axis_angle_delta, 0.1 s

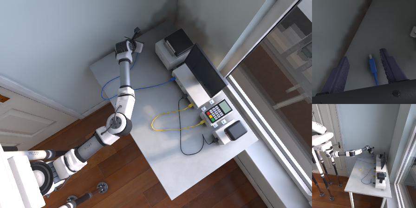R 864 460 60, 45 40 -80, 67 -74 0, 53. Base. Camera 685 -113 1182, 9 19 -98, 89 -46 0

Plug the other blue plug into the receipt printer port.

position: 0.0 0.0 -0.1; rotation: 0.46 0.89 0.00 0.5; gripper: 1.9
base: 0.0 0.0 0.0
